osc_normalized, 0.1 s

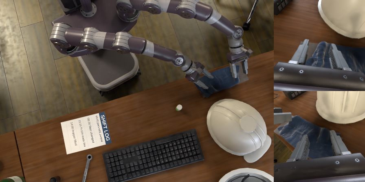R 617 345 64, 74 46 -50, 52 -85 -1, 54. L 663 517 61, 81 -16 -57, -19 -98 1, 52. Camera 724 -134 1418, -18 10 -98, 50 87 -1

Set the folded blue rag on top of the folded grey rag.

[0.000, 0.000, 0.000, 0.000, 0.000, 0.000, -0.14, 0.031, -0.033, -0.027, 0.011, -0.005, -0.037, -0.11]
